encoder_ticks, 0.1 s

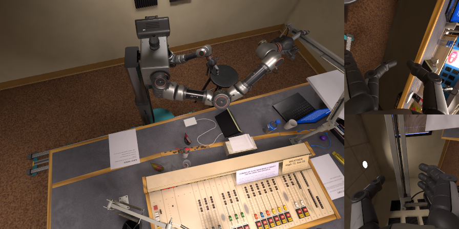R joints 88 22 -38 63 -136 45 10, 862 -157 1597, 95 31 -1, -1 -1 -100, 75, tips 0 -47 145, 23 46 146, 0 46 146, -23 46 146. L joints 13 7 -16 118 39 -86 152, 577 105 1029, 40 -62 -67, 36 -57 74, 21, tips 0 20 145, 23 -103 129, 0 -18 146, -23 -103 129. Torso joints 864. Base. Camera 90 -884 2248, 4 44 -90, 100 -8 0
3051,2297,1618,2766,506,2555,2161,75,0,-47,145,23,46,146,0,46,146,-23,46,146,2198,2133,1870,3389,2488,1066,3782,21,0,20,145,23,-103,129,0,-18,146,-23,-103,129,864,0,0,2048

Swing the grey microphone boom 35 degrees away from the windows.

3076,2249,1616,2652,521,2499,2106,68,0,-41,145,23,41,146,0,41,146,-23,41,146,2198,2133,1869,3390,2488,1065,3783,21,0,20,145,23,-102,130,0,-19,146,-23,-102,129,864,0,0,2048
